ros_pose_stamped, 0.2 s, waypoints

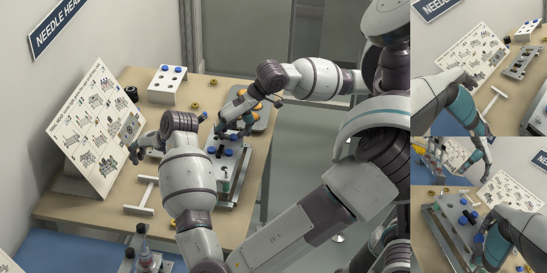R 505 -216 104, 6 2 -100, 85 52 6, 11, tips 25 36 133, 26 78 135, 9 56 79. L 656 52 164, 0 0 -100, -96 27 0, 119, tips 22 14 152, 30 -130 153, 6 -130 155. Base. Camera 41 1201 1349, 28 -72 -64, -94 -35 -3
right_pose: {position: {x: 0.5050, y: -0.2159, z: 0.1038}, orientation: {x: 0.489, y: 0.872, z: 0.021, w: 0.020}}
right_gripper: {position: 0.0111}
right_thumb: {thumb_x: 0.0248, thumb_y: 0.0355, thumb_z: 0.1328}
right_index: {index_x: 0.0263, index_y: 0.0784, index_z: 0.1353}
right_middle: {middle_x: 0.0085, middle_y: 0.0557, middle_z: 0.0788}
left_pose: {position: {x: 0.6560, y: 0.0523, z: 0.1637}, orientation: {x: -0.602, y: 0.798, z: 0.001, w: 0.003}}
left_gripper: {position: 0.1190}
left_thumb: {thumb_x: 0.0220, thumb_y: 0.0141, thumb_z: 0.1518}
left_index: {index_x: 0.0297, index_y: -0.1301, index_z: 0.1530}
left_middle: {middle_x: 0.0058, middle_y: -0.1305, middle_z: 0.1550}
base: {forward: 0.0000, left: 0.0000, turn_left: 0.000}

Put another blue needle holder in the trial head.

right_pose: {position: {x: 0.5050, y: -0.2159, z: 0.0988}, orientation: {x: 0.489, y: 0.872, z: 0.021, w: 0.020}}
right_gripper: {position: 0.0000}
right_thumb: {thumb_x: 0.0249, thumb_y: 0.0400, thumb_z: 0.1313}
right_index: {index_x: 0.0272, index_y: 0.0726, index_z: 0.1331}
right_middle: {middle_x: 0.0085, middle_y: 0.0559, middle_z: 0.0793}
left_thumb: {thumb_x: 0.0220, thumb_y: 0.0142, thumb_z: 0.1519}
left_index: {index_x: 0.0301, index_y: -0.1300, index_z: 0.1540}
left_middle: {middle_x: 0.0059, middle_y: -0.1312, middle_z: 0.1549}
base: {forward: 0.0000, left: -0.0001, turn_left: 0.000}
